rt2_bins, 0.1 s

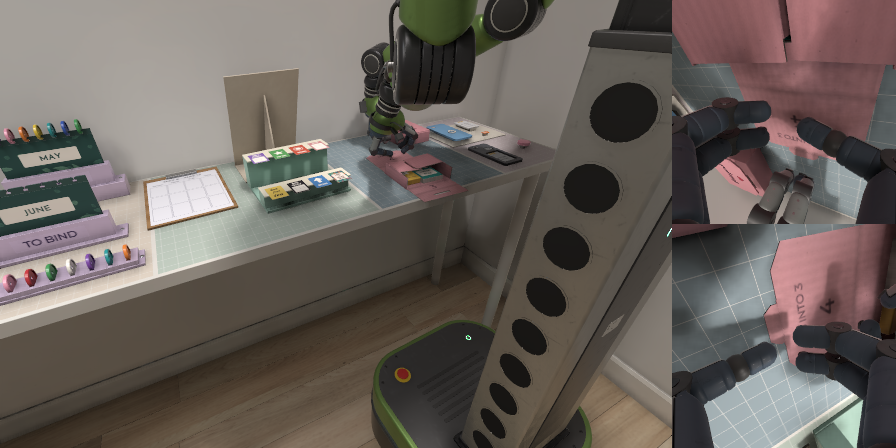R 520 -13 825, -42 8 -90, -89 17 43, 13, tips 0 -14 128, 12 15 130, -12 16 130. L 429 -7 831, 14 -46 -88, 35 85 -39, 19, tips 0 19 129, 12 -18 130, -12 -18 130. Base. Camera -304 576 1199, 74 -39 -55, -48 -88 -3

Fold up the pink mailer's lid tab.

0 128 128 128 128 128 128 231 128 126 130 128 129 129 128 128 129 129 126 127 128 128 128 216 128 128 128 128 128 128 128 128 128 128 128 128
